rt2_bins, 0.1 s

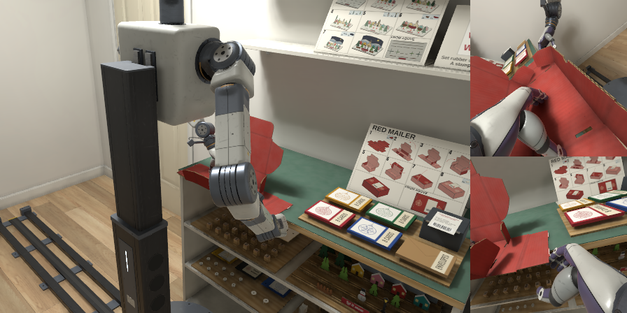R 248 -248 842, 26 72 -64, 94 -35 0, 47, tips 15 16 124, 21 78 125, 4 78 125, -13 79 121, -28 80 109. L 344 72 875, 1 -3 -100, 0 100 -3, 96, tips 15 11 122, 21 -105 124, 4 -106 125, -13 -107 122, -28 -104 102. Base. Camera -675 -896 1590, 69 60 -40, 67 -74 4

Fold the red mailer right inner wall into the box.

0 130 128 140 126 128 139 131 128 128 128 128 128 128 128 128 128 128 128 128 128 128 128 128 128 128 128 128 128 23 128 128 128 128 128 128 128 128 128 128 128 128 128 128 128 128 128 128
